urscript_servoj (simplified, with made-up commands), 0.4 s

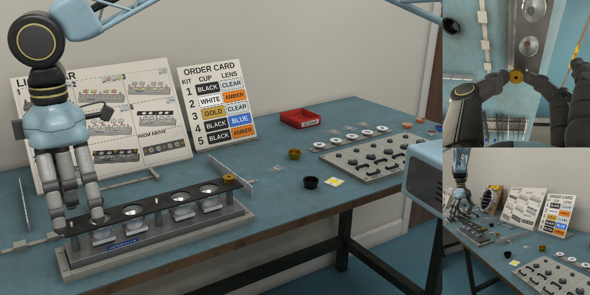R joints -34 62 51 74 -48 66 -101, 460 717 935, -1 1 -100, -99 -16 0, 19, tips 0 -23 175, 30 98 175, 0 20 177, -30 94 176. Torso joints 523. Base. Camera -289 663 1308, 88 -28 -39, -32 -95 -4
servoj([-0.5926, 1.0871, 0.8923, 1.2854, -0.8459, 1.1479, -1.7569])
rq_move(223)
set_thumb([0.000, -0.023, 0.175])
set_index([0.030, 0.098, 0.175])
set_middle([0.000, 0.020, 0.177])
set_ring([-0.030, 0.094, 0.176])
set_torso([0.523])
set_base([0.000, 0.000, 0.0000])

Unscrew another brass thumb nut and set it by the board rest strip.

servoj([-0.6427, 1.0370, 0.7529, 1.2669, -0.7122, 1.1006, -1.0982])
rq_move(247)
set_thumb([0.000, -0.011, 0.171])
set_middle([0.000, 0.002, 0.170])
set_base([0.000, 0.000, 0.0004])
